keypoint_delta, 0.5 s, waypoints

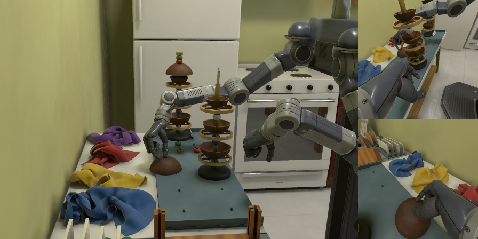R -60 536 1349, 31 85 -43, -81 0 -58, 6, tips 15 31 124, 15 62 125, 7 44 74, -10 40 66, -21 39 60. L 270 461 1166, 26 91 34, 79 0 -62, 19, tips 15 -23 125, 16 -71 125, 6 -43 74, -10 -40 66, -22 -39 60. Base. Camera 601, 0 28 96, 100 -1 0

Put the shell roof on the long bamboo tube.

R499494502503501502496501497t499499500i500500500m500500500r500500500l500500500 L500500500496500502503500497t500500500i500500500m500500500r500500500l500500500
